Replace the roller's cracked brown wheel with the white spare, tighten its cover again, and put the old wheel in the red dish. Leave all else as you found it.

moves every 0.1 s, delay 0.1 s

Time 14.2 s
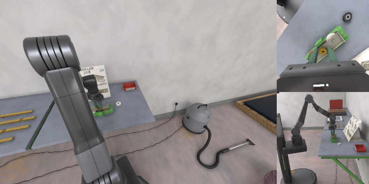C537 R425645388500600500413500549034e444526321

R500499499500554500500
R501500499500554500500
R501500499500555500500
R500499499500554500500
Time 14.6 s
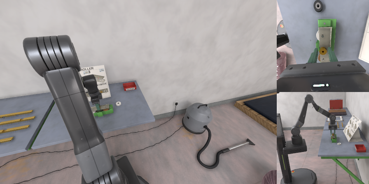C537 R425645388500600500477500597034e444526321

R500499499500546500500
R500499499501535500500
R501499499501520500500
R501499499500507500500
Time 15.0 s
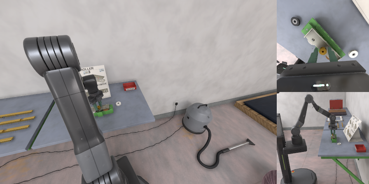C537 R425645388500600500544500590034e444526321

hold
hold
R500499499500499500466
hold
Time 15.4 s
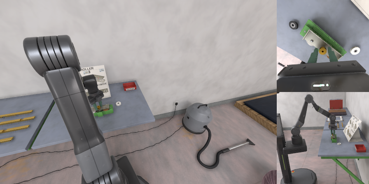C537 R425645388500600500550500587034e444526321

hold
hold
hold
hold
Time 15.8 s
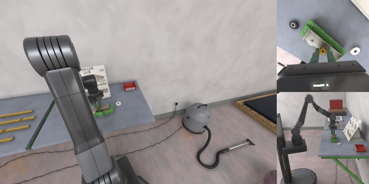C537 R425645388500600500549500587023e444526321

R500500499500498500500
R500500499500486500500
R500500499500472500500
R500500499500459500500
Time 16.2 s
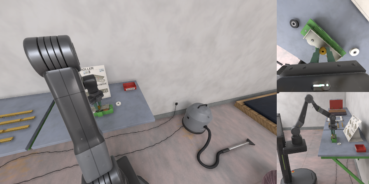C537 R425645388500600500546500589023e444526321

R500500499500449500500
R500500499500446500500
R500500499500446500500
R500500498500445500500
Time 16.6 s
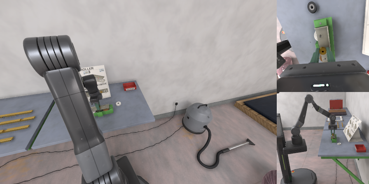C537 R425645388500600500472500596023e444526321

R500500498500445500500
R501500498500445500500
R501500498500445500500
R501500498500445500500
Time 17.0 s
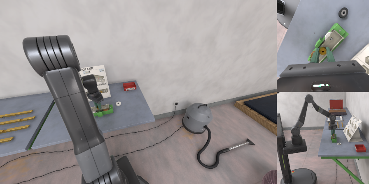C537 R425645388500600500410500544023e444526321

R501500498500446500500
R501500498499446500500
R501500498499445500500
R501500498500445500500
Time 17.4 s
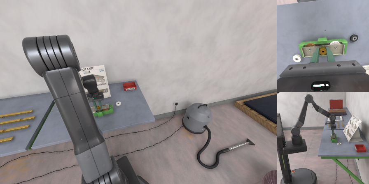C537 R425645388500600501404500474023e444526321

R501500498500445500500
R501500498499445500500
R501500498499445500500
R501500498500446500500
